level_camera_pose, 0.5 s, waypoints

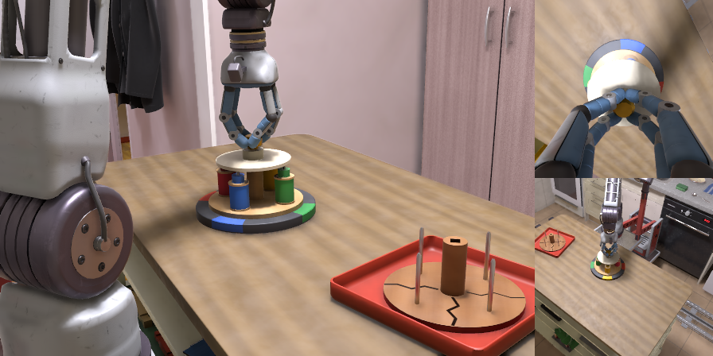R -35 236 1001, 0 100 1, -98 0 22, 0, tips 20 -4 145, 18 9 146, -18 11 146, -18 -11 146. Base. Camera 373, -1 30 96, 100 4 0
R491559500500600501402500522000t500500500i500500500m500500500r500500500 B500500500

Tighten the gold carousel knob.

R492559500501600501477499597000t498511493i500480490m500479489r500522489
